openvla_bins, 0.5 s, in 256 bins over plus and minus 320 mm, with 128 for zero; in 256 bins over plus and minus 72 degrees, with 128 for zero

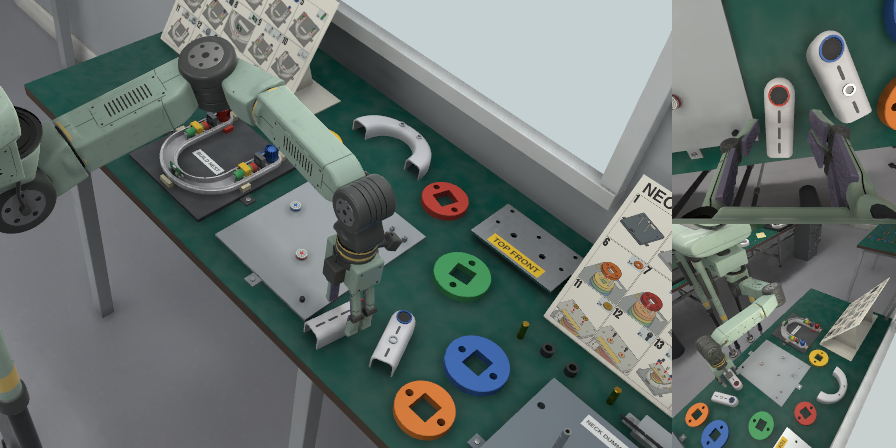R 15 138 1304, -10 68 73, 55 64 -53, 62. Base. Camera 1093, 10 -68 -73

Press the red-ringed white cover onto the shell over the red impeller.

127 136 136 128 127 127 132 128 128 128
